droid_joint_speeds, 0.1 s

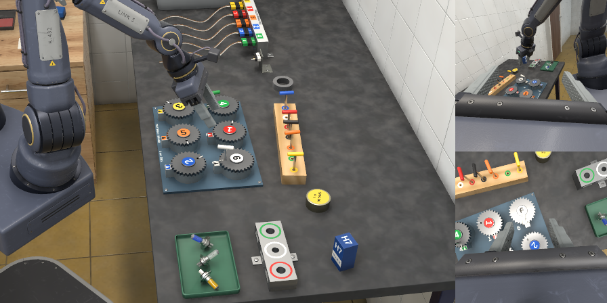R joints -69 34 -97 124 -2 26 38, 386 -373 204, 27 -42 -87, -84 -55 0, 60. L joints 13 21 7 103 58 90 41, 398 78 366, -19 -98 -7, -94 20 -28, 110. Torso joints 514. Camera -715 -1305 1271, 60 48 -63, 64 -76 3

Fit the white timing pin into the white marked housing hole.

done
